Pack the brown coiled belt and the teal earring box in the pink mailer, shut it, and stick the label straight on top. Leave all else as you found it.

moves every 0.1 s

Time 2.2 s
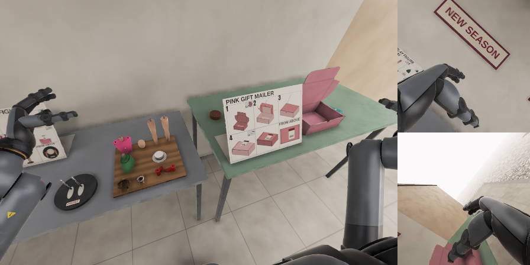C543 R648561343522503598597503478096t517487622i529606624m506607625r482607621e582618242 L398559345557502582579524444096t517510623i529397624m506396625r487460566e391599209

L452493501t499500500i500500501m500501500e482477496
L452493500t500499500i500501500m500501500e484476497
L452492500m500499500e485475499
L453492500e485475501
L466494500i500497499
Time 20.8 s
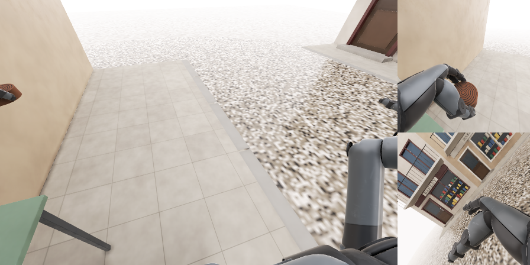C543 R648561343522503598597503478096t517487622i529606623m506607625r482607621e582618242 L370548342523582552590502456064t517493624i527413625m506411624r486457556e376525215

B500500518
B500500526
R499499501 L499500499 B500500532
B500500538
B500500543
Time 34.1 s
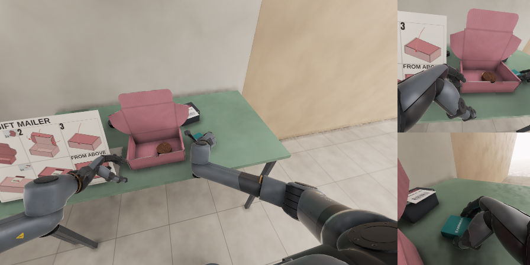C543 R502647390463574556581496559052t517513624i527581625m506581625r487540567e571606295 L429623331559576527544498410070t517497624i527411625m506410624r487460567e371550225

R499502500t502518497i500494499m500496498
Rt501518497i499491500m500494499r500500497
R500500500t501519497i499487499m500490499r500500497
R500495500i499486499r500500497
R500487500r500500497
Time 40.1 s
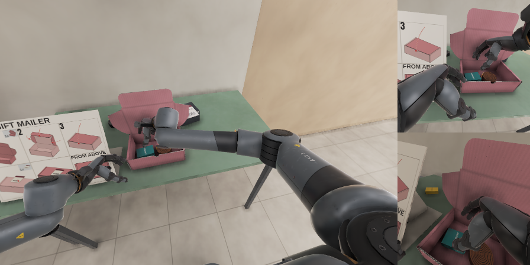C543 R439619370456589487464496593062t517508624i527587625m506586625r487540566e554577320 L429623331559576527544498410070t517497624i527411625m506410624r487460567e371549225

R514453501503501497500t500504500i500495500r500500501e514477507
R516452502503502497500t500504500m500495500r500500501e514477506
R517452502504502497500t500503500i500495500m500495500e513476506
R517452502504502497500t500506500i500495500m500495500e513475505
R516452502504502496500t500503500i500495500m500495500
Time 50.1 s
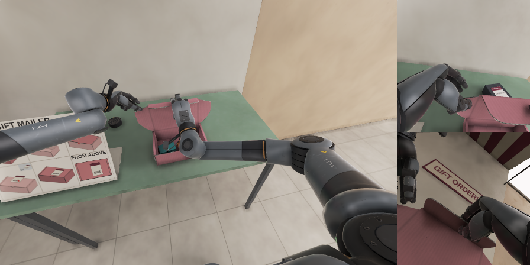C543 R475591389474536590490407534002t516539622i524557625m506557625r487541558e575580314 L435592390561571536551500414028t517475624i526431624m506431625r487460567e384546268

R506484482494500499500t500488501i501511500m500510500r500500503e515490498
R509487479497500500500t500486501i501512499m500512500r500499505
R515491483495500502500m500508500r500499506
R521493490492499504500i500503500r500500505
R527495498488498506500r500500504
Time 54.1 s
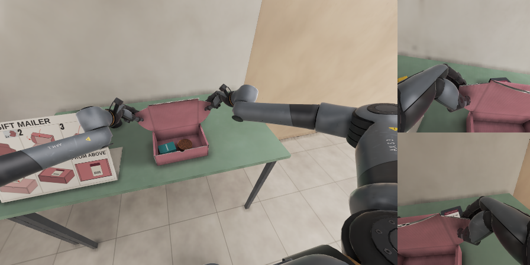C543 R509608408429571505507500600013t517534622i525563624m506563623r487541566e594553311 L433608389560571537553500415012t517466623i525438624m506437623r487460565e384558267

Rt500502500i500498499m500499500 L500501500t500495499i500502500m500503500r500500501
Rt501510497i500494498m500495498r500500498 Lt499505501i500498501m500499501
Rt500501501i500497501m500497501r500500501 Lt500498500i500504500m500504500
R500500500t499499502m500498502r500500501 Lt500499501m500504500
Rt499492502i500500501m500504501 Li500505500
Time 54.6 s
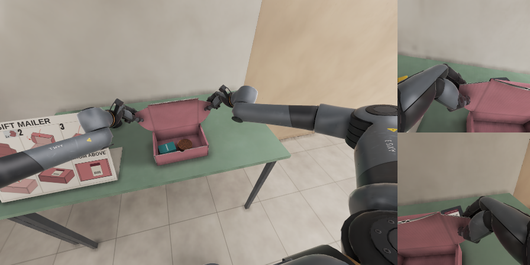C543 R509608408429571505507500600007t517536623i525559625m506560625r487540566e594554311 L433608389560571538553500415008t517465623i525441625m506441624r487460566e384558267

Ri500495500 Lt500497500i500505500m500505500
Rm500503500 Lt500496500i500505500m500502500
Ri500495500 Lt500496500i500505500m500499500
Rt501507499i500497499m500498500 Lt501494498i500502499m500503498
Rt502520493i499491496m500491496r500500498 Lt502482492i499508496m500511495r500500498
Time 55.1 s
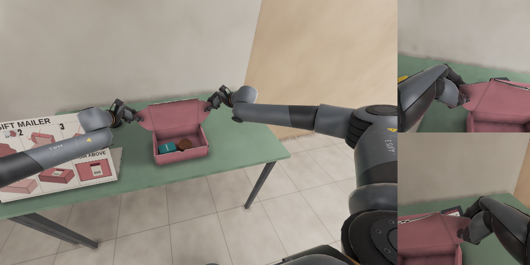C543 R509608409429571505507500600010t517533623i524554625m506563625r487540567e594554311 L433608389560571538553500415001t517462624i524446625m506442625r487460566e384558267

Rt504531487i499486493m500486493r500500497 Lt504471486i499514493m500517492r500500497
Rt504529485i499485492m500487493 Lt505469484i499515493m500517491
R501500498500504500500t504527487i499483492m500489495r500500497 L500499498500496500500i499515493m500517491r500500497
R501499495500511500500r500500497 L502500495500489500500t505469484r500500497e499508497
R501499493500516500500r500500497 L503500493500484500500
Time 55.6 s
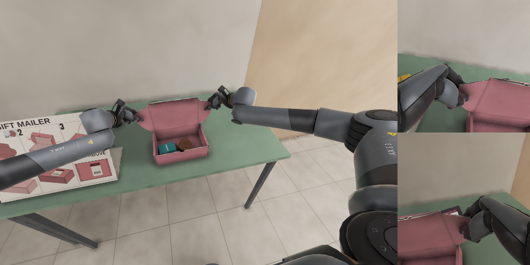C543 R509608408430571510514500599000t516541621i524553624m506558622r487540562e596557309 L434608389557571542559500419000t516460622i524448624m506444624r487460562e384559267

R501499493501518501500i499482491r500500497 L503500493500483500500r500500497
R500499493501518501500t505526487m500488494r500500497e501514496 L503500494500483500500
R500499493500518501500e499510498 L504500494499482499500
R499499493499517501500 L504500494499482499500t506470484r500499498
R498500493498517502500t506526487r500501499 L505500494499482498500
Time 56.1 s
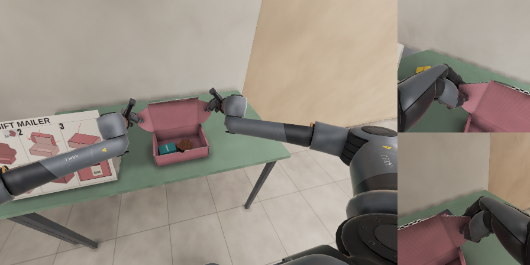C543 R509608405436571531545501589000t516541621i524552624m506559623r487540558e596566307 L435607386541571557582499442000t515460622i524448624m506443625r487459559e386565268

R498500493497517502500 L506501494498483497500
R497499493497517503500 L506501495498483496500t507470484m500519489r500499499
R497499493496517504500i499483492m500486493r500501499 L506501496498483495500
R497500493495516505500 L506501496498483494500e513505513
R496500494495516505500 L507501497498484494500e514507512
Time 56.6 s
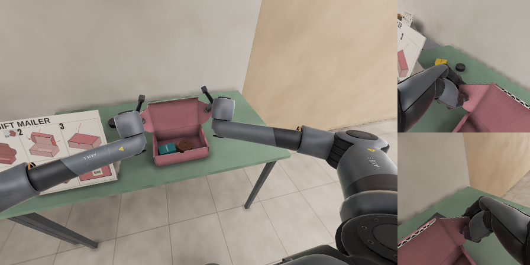C543 R509608401445570545570510571000t515541621i524552624m506559623r487542557e591571309 L438607383527570566595491471000t515460622i524449623m506443625r487458557e392569274

R495500494496516505500 L507501497498484493500e517515511
R494500494496516506500 L507502497498484492500e519522508
R493500494495516507500t508526487r500501499 L508502498499484492500e521524507
R492500494496514506500e482514504 L510502499499486493500t509469484i499512494r500499499e522520508
R489500493498511504500e480520501 L513502499500488495500e522516509
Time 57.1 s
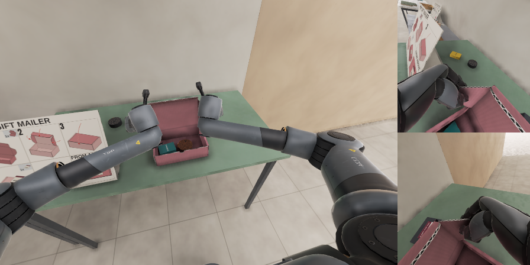C543 R506608399453569555586522547000t515540621i524551624m506559623r486543556e583576312 L441607382517569570598478499000t515461622i524450623m506443624r486457557e402579278

R486501492499508503500e479521500 L515501500500491498500e522514508
R484501493e480519499 L517500502500496499500e522514507
R486501495500501501500t508527486m500488494e484514499 L514500503e517511505
R490500497e491507500 L508500502501500499500
Li499515493m500515492
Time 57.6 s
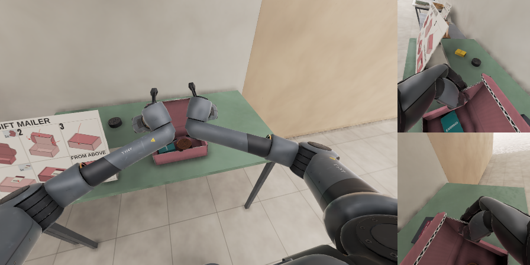C543 R501608396456569558589524539000t517540622i524553624m506556622r486543556e575584312 L446608382511569572597477508000t517461623i524447624m506446623r486457556e410584281

hold
L504500501
R494502495502499501500t506523489i499486493m500493497 L502502497502502499500t506473487i499512495m500513493
R490504486505499502500t506520491i499487494m500495497e497517491 L497505489506502500500t505476489i499510495m500511494e492516484
R486507478508499503500t506517493i499488495m500496498e495527485 L493507482508503501500t505478491i499509496m500510495e490525475
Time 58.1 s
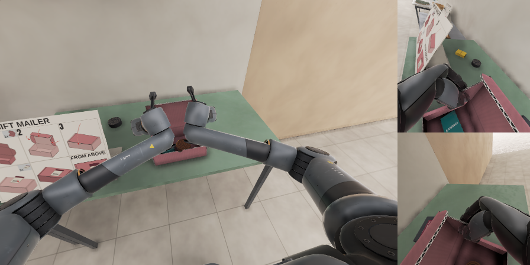C544 R499609392456565562589523539000t518540622i524553624m506556622r486543556e574587310 L445609379510565575597477506000t517461623i524447623m506446623r486457556e409587278

R485507476509500503500t505515494i499489495m500497499e494528482 L491507480509503502500t504480492i499508497m500509496e490526471
R484508476509499502500t504514495i499489496e493526482 L490508480510503502500t504482493e490523469
R485509478508499502500t504513495i499490496m500498500e493524481 L491510481509503501500i499508497m500508496e491522469
R486510478508498502500m500499500e494524480 L491510481508503501500t503483493i499507497e493521468
R487510478508497502500t504512495e496523479 L492511480507503502500t503483494e495520467
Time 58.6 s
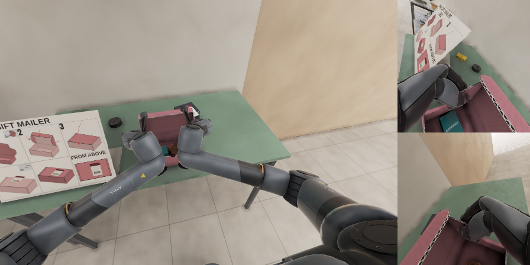C543 R494612381454553572589519542000t518539622i524554624m506556622r486543556e571600300 L439612368511552584598480500000t518462623i524447624m506446624r486457556e404599262

R487511478507496501500i499490496e497521478 L491512480507504502500m500507497e495518466
R487512479507495501500e497519478 L491513480507504502500t503484494i499506498e495516464
R487513480507494500500e499518477 L491515480506505502500e495514463
R489515481507493500500t503512496m500499500e502516476 L492516482506507503500e495512462
R492517484507493500500e505514476 L494518484506507504500e498511464
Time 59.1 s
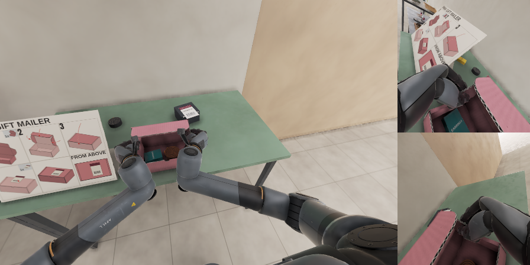C543 R490618371449542575585514551000t518539622i524554624m506556622r486543556e571610289 L434617358515542590599486490000t518461623i524446624m506445624r486457556e401607244

R495521486507493499500t503511496e507512475 L498522486506507504500m500508496e502510467
R497519490506494499500e506509480 L501520490505506502500t503485494e503508475
R497512495e503504489 Le502504487
L501505499
hold
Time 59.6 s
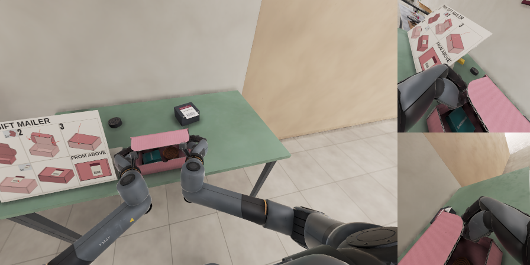C543 R489623368445536575583510555000t518538623i524554624m506556623r486543556e573614281 L433623355517536592598490485000t518462623i524446624m506445624r486457556e403610234

R496503500
Lt501492498i500504499m500504498
Lt500501500i500501500m500501500
Li500499500m500499500
L500502500t500501500i500499500m500498500
Lt500501500i500498500m500498500
Rt501511496m500499499 L501501501t500502500i500498500m500497500
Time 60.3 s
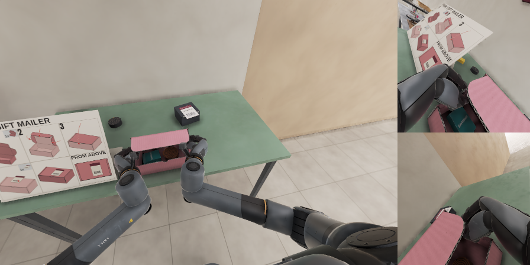C543 R489623368445536575583510555000t518538623i524554624m506556623r486543556e573614281 L434623355518537591598490484005t518464623i524443625m506442625r486457556e402610233

Lt499507500i501493500m500493500r500502504
Lt499506500i501492499r500503506
Lt499503500m500496500r500502507
Lt500501500i500498500m500499500r500501506
L500498498i500501501r500500504
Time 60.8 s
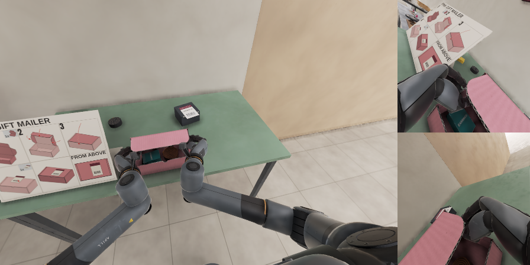C543 R489623368445536575583510555000t518538623i524554624m506555622r486543556e573614281 L434623355519537591598490484018t517470623i525435624m506436625r487460565e402610233

L500496496r500500503e503503495
L501496488e508507485
L504497474e514512470
L506497465t500501500i500499500e518513460
L505498464500501501500e520510456
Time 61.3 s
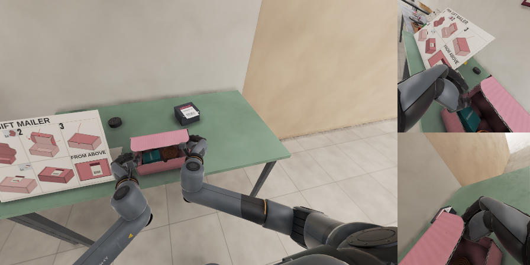C543 R489623368445536575583510555000t518538623i524554624m506555622r486543556e573614281 L436621343519538591598490484018t517470623i525436625m506436625r487460567e407614222

L493497472500505501500t500506500i501494500m500494500e511501455
L474496482500511500500t500507500i501493500m500492500e495489456
L467492491501515502500t500505500i500496500m500495500e481481466
L471487496501514506500t500507500i501493500m500493500
L481482500501512510500t500504500i500497500m500497500
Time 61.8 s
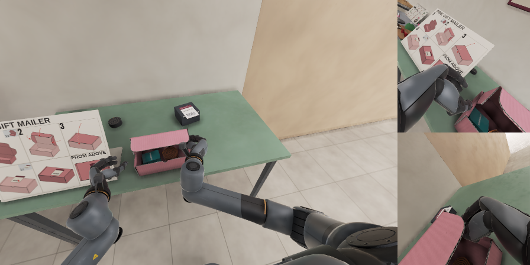C543 R489623368445537575583510556000t518538623i524554624m506555622r486543556e573614281 L424617336535539585593496463035t517479623i526427625m506427625r487460567e403608203

L492479504501509514500t500506500i501494500m500494500
L498478506501507517500t500503500i500497500m500497500
L499477506502506518500t500504500i500496500m500496500e482486510
L501477506502506518500t500503500i500497500m500497500e482485511
L503479506502507517500t500503500e483485511
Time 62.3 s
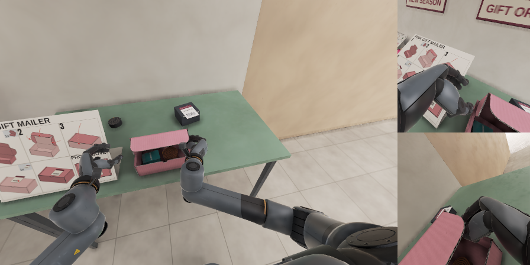C543 R489623368445537575583510556000t518538623i524554624m506555622r486543556e573614281 L423605338532548582584526452046t517484623i526422625m506421625r487460567e392600206

L506481507501507516500i500498500e485486511
L508482507501508516500m500499500e486486512
L511484506501509516500t500501500e486486512
L515486506501509516500e487486514
L518487507501510516500
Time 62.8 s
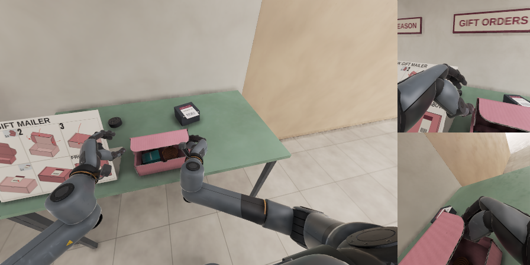C543 R489623368445537575583510556000t518538623i524554624m506555622r486543556e573614281 L429596342529556578563550441049t517486623i527420625m506420625r487460567e385592213

L521489508500511516500
L522491507500511515500
L523491507500511515500
L524491507500511515500
L525491507499511515500e492485524
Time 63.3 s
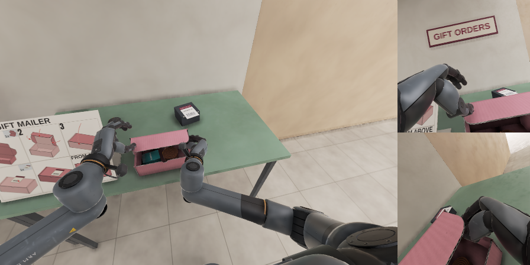C543 R489623368445537575583510556000t518538623i524554624m506555622r486543556e573614281 L442592345526564572533564431049t517486623i527420625m506420625r487460567e380586223

L525491507499511515500e492483525
L524491507500511515500e494484525
L525491507500511515500e496485525
L524491507499511514500e497484525
L523493507499511514500e499485525
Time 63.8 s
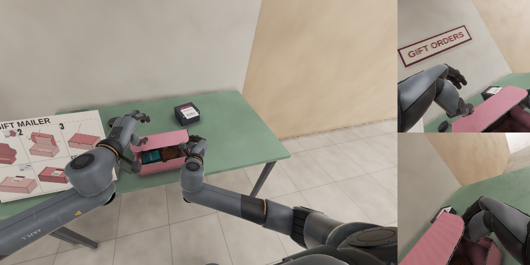C543 R489623368445537575583510556000t518538623i524554624m506555622r486543556e573614281 L455587349521571567500568427049t517486623i527420625m506420625r487460567e378578237

Rt500511496 L522496507500510512500e501489523
L519501508500507510500e502494520
L515506508500505508500
L512511507500504505500
L509515507
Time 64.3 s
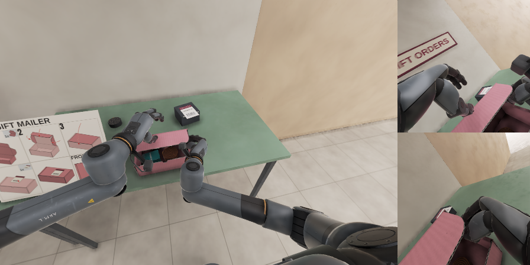C543 R489623368445537575582510556000t517538623i524554624m506555622r486543556e573614281 L464590353517574565481567428049t517486623i527420625m506420625r487460567e379576248

L508517508
L507520508
L505516506
hold
hold
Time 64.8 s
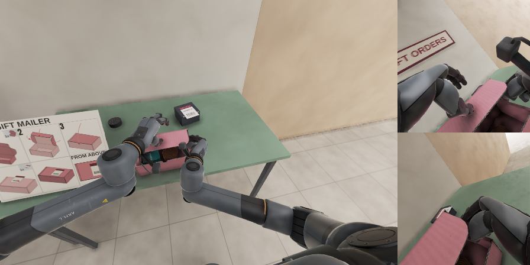C543 R489623368445537575582510556000t517538623i524554624m506555622r486543556e573614281 L466597355517574565481567428049t517485623i527420625m506420625r487460567e383582250

L500501500
Lt500502501
Rt501506498i500495498
Rt501500500i500499500
Rt500499500i500501500m500501500
Rt500499500i500502500m500502500
R499501500t500498500i500502500m500503501
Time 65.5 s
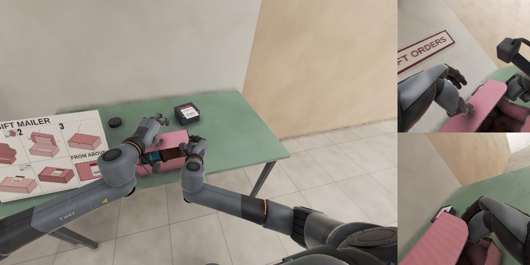C543 R489623367445537574582510556004t518536623i524556625m506557622r486543556e573614281 L466597355517574565481567428049t517486624i527420625m506420625r487460567e383583250

Rt500497500i500503500m500504500 Lt501502500
Ri500503500 Lt501502499
Ri500503500m500500499
Rt500499500i500503500m500500501r500499502 Lt500502499
Rt500498500i500504500m500502502r500499505
R501498499t499497500m500503502r500499506
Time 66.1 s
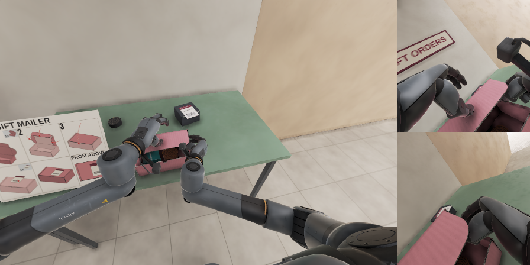C543 R489624367444537574582510556011t517533623i525561625m506560623r487542558e573614281 L466597355517574565481567428050t517487623i527420625m506420625r487460567e383583250

R503496497m500503501r500499505e501503494
R505495488t500498501i500501500m500502501r500499505e501508482
R508496474r500499504e502512467 Lt499501501
R511498466500499500500r500499503e504513456
R513498467m500501500e507510456
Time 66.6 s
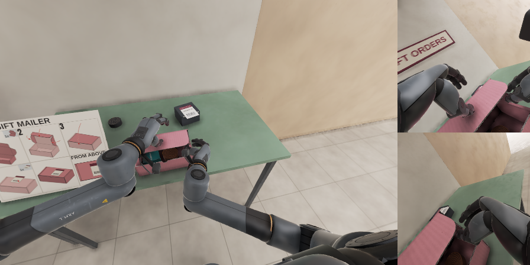C543 R492622358444538574581510557017t517530624i525563625m506563624r487540566e574618268 L466597355517574565481567428050t517487624i527420625m506420625r487460567e383583250

R520497479500495500500t500501500i500499500m500499500r500500501e519501462
R531496498500488500500e534491468
R536493512498484498500t500504499m500499500e541483482 Lt500501500
R532489521496484496500t500501500e541477504
R523485527495484494500e538472525
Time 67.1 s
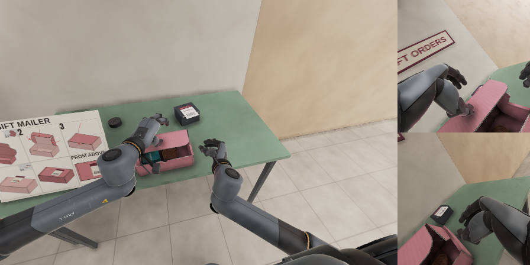C543 R506619357431541559568510572014t517532623i525562625m506562624r487540567e591613256 L466597355517574565481567428050t516487624i527420625m506420625r487460567e383583250

R515482532493485492500e532468539
R508483534491486491500e523466546
R501486535491486490500e515465548
R494491535492485491500e507467547
R487496535492485492500e498470546
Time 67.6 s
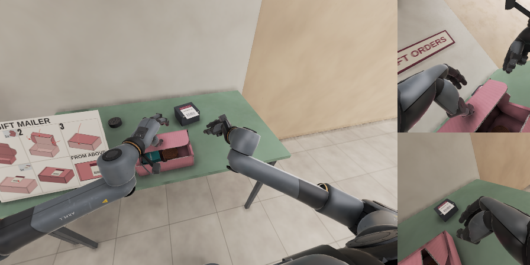C543 R509611374425558532547512588015t517531624i525562625m506562624r487540567e602595280 L466597355517574565481567428050t517487624i527420625m506420625r487460567e383583250

R481499535493484493500e490472546 Lt500500499
R477501536493484493500
R474503535493484493500 L499501500499498500500
R472504533493484493500 L499503499499494500500
R469506529493485494500 L499504498499492500500t500501501e505505505
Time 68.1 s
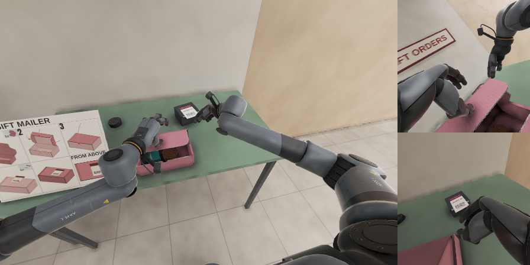C543 R497612391428569501520520596015t517531624i525562625m506562624r487540567e591582303 L466598355515575565484566427048t517485623i527420625m506420625r487460567e384583250

R466509523494486495500 L499505497499491501500
R461513516495487495500 L499505498499490501500
R456517510495489495500 L499506498499490500500
R453520504496491496500 L499505498499490500500t499504501
R454523499497493497500 L499505498499490500500
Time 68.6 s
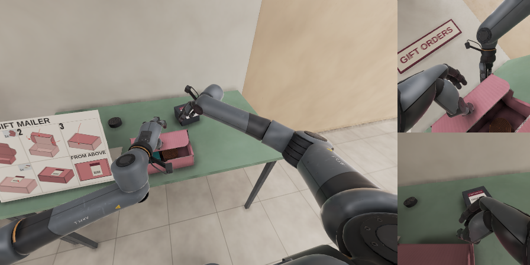C543 R476618399436573478500528596015t517531624i525562625m506562624r487540567e568578317 L465600354503576565498565424048t517485624i527420625m506420625r487460567e388588253

R458525497498494497500 L499505498500490500500t499504500
R463526496498495497500 L499505498500490501500
R470527496499497498500 L499504499499493501500
R477527496
R483527496 L500501500500499500500t500502500
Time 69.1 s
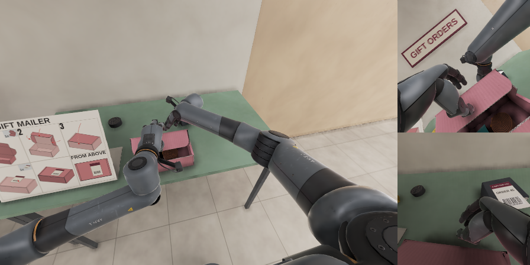C543 R458632397440575471493531595015t517531624i525562625m506562624r487540567e548580318 L464602353493577564508564424050t516487624i527420625m506420625r487460567e393593256

R486527497500500500500
R490521497e484503498
R495511499e493499499
R499503500 Lt501501500
hold
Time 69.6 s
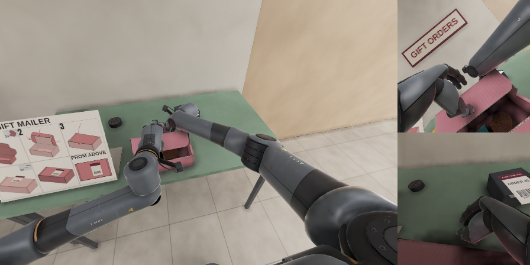C543 R454640396440575471493531595015t517531624i525562625m506562624r487540567e542581317 L464602353493577564508564424051t517487624i527420625m506420625r487460567e393593256

hold
R500499497 L500504502
R501499495 L499507503499500500500
R502500494 L499509504t500500499e500499502
R502500494 L498509506499500500500
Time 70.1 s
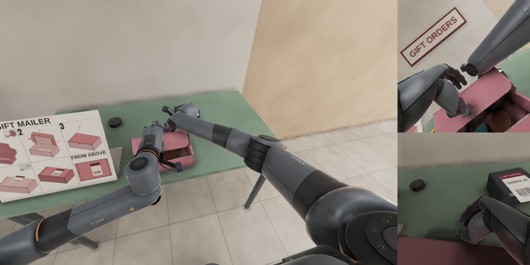C543 R454640394440575471493531595015t517531624i525562625m506562624r487540567e545582317 L464604354493578563508563423051t517488624i527420625m506420625r487460567e393593256

L496510509498500500500
L495511510498500499500t500499500
L496512508498500499500t499498501
Rt499498500 L497513506497500500500
L498509503
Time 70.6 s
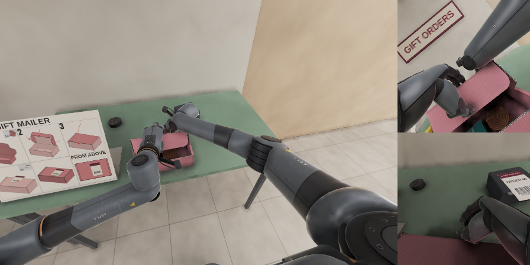C543 R454640393440575471493531595013t518533624i525562625m506562624r487540567e546583317 L462610358494580559509559420050t517487624i527420625m506420625r487460567e394593257

Lt499499500
Rt499497500 L500502501
hold
hold
Rt498496501 L499507501500500500500
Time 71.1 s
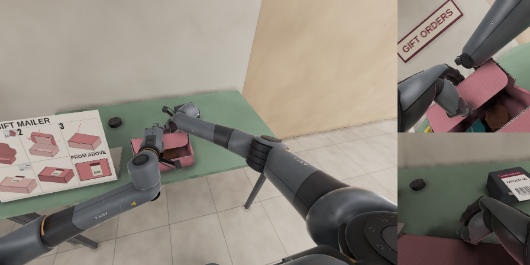C543 R454640393440575471493531595013t517533623i525562625m506562624r487540567e546583317 L462611358494581559509559420049t517485623i527420625m506420625r487460567e394593257

L499513501499500500500t500501500
L500517500497500500500e501501499
L500519500496500499500e501501500
Rt499494501 L500520501495500499500r500500502
Rt499493501 L499521501493500499500
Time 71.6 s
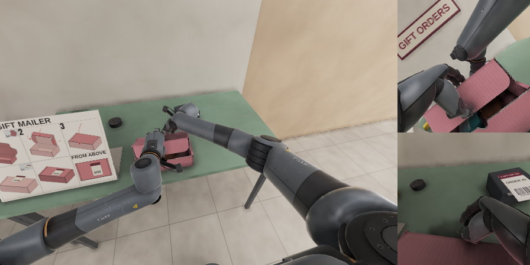C543 R454639394440575471493531595011t517535623i525562625m506562624r487540567e545582318 L463617357493583555509555417053t516490623i527420625m506420625r487460564e395594257

Rt499492501 L500520501492501498500
Rt498492501 L500518500491501498500t500498500i500497500m500497500r500500504
Rt498492501 L502511494493501498500r500500504
Rt498492501 L504506488495500499500t500498501i500496500m500496500r500499504
L505505485t500499501i500496500m500496500r500499501
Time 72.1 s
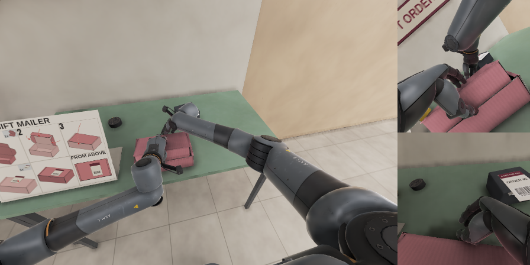C543 R454640393440575471493532595018t516528624i525562625m506562624r487540567e546582317 L464624353495590544510545411059t516490624i527415625m506415625r487460568e395595256

Rt499497500 L506507485t500502500i500496499m500497499r500500499e499501496
Rt501503499 L504511487t500504499i500496499m500497499r500500498
Rt501505499 L503513489t500506500i500496500m500496500
Rt501505499 L503515491501501500500t500505500
Rt501503500 L503517491503501500500t501504500
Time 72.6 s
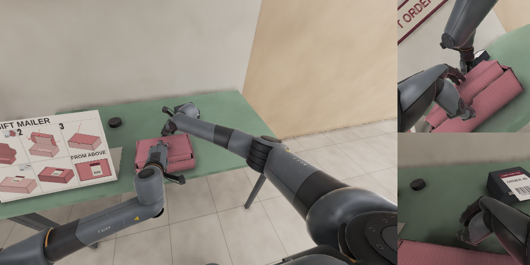C543 R454640393440575471493531595016t516530623i525562625m506562624r487540567e546583317 L465629347495589545510545411073t516496624i528406624m506406624r487460567e395597252

L503519492504500500500
L503518493504500500500i500503500m500503500
L502512495m500505500
L501505498501501500500i500503500
L500503499i500503501m500507500
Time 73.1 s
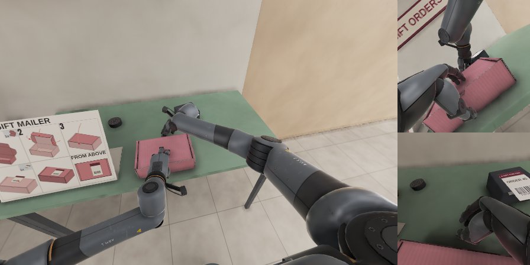C543 R454640393440575471493531595015t517531624i525562625m506562624r487540567e546583317 L466635345495586550509551414075t517497624i528407624m506404624r487460567e396600249

L500503499499500500500i500504501m500507500
Lm500508500
Lm500509501
R500497500t500497500i500503500m500503500 L500499499t500498500i500504500m500506500
R500479500t500495500i500505500m500505500 L500481499t500492500i499509500m500509500e495493505
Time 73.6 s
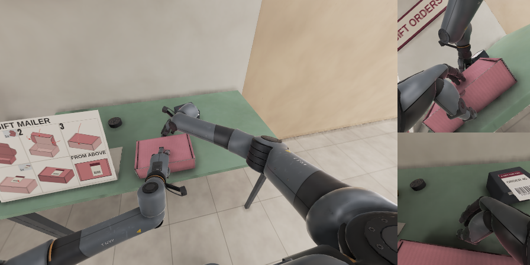C543 R454639393440575471493531595016t517531624i525563625m506563624r487540567e546583317 L466634345494586550509551414073t517497624i528408625m506407625r487460567e396600249

R502461501502500499500t500497500i500503500m500503500 L498461501498500498500t500489500i499512500m500512500e491487508
R505461502506499499500t500496500i500504500m500504500 L493458503497499494500t500489500i499512500m500512500e489486504
R509473503509497499500t500497500 L487469504495499490500t500490500i499512500m500512500e487486498
R513486505513496498500 L482479506493499487500t500491500i499512500m500512500
R515493507516496497500i500501500 L478484508492498484500t500491500i499512500m500512500
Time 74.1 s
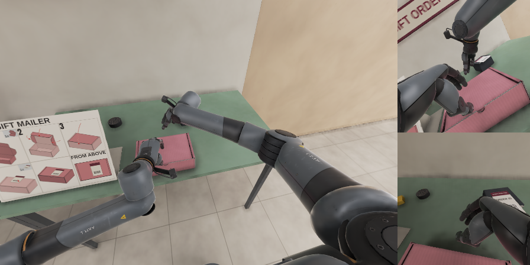C543 R458624395443580480490518598027t517525624i525568625m506568624r487540567e555579319 L461618347506590543517542411039t517482624i526427625m506426625r487460567e389593249

R516497507517496497500 L477487508492498483500t500491500i499511500m500512500
R516497506518495497500 L477487507492498483500t500490500i499506500m500505500
R516497505518495497500 L477487507492498483500t500496500i500503500m500505500
R516497506517496498500 L477487507492498483500t500496500
R517497507517496498500 L476488508492497482500t500499499i500502499m500501499e487479492
